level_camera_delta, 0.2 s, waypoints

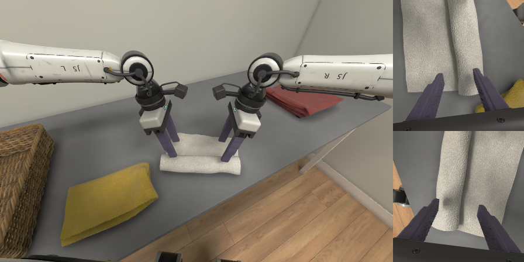R 92 376 288, -21 98 -5, 3 6 100, 74. L -76 376 296, 20 98 -6, -3 -5 -100, 56. Base. Head 6 46. Camera 1235, 0 72 70, 100 0 0

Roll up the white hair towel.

R500499531502500500467 L501499535501500500485 B500500500
